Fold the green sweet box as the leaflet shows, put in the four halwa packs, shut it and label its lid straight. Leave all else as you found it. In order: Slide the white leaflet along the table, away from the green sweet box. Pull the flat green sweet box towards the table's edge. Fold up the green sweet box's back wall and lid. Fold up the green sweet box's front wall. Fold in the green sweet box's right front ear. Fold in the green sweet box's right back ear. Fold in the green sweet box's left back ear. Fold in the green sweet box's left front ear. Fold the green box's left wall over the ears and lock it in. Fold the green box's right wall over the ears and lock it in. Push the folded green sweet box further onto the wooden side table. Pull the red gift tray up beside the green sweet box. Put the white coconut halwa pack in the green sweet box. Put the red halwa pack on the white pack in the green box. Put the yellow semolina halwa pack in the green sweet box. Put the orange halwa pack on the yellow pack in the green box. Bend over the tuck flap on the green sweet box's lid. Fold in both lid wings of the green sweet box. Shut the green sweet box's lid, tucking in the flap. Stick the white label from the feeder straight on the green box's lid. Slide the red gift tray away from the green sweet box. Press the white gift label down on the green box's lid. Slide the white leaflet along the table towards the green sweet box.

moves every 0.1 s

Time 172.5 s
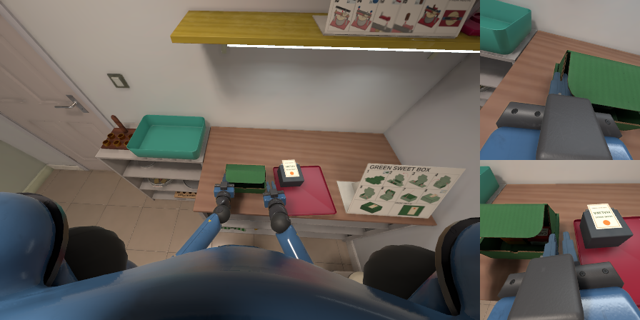C556 R539685339496544590598486511014e569647213 L482690353500530596600498500002e439651233

R514497497492491490500
R515497497492490491500
R516497497491489490500
R514497500491489489500
R507498516491488489500
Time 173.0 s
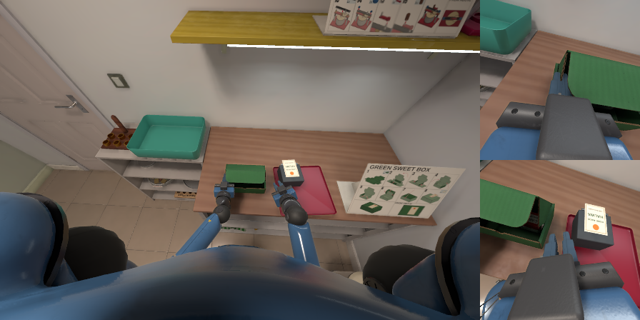C556 R547684339489559580590471533014e560647211 L482690353500530596600498500002e439651233

R499501534491487489500
R495502542491487489500
R495502544491488489500
R496502544492488489500
R495502544492488489500
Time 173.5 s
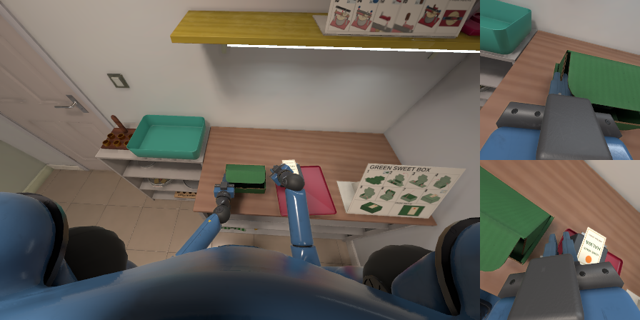C556 R545685362485573567571461559014e557653241 L482690353500530595600498500002e439651233

R495501543492488489500
R494501541492487489500
R488503533492488490500
R481506523492489490500
R473510514492488490500
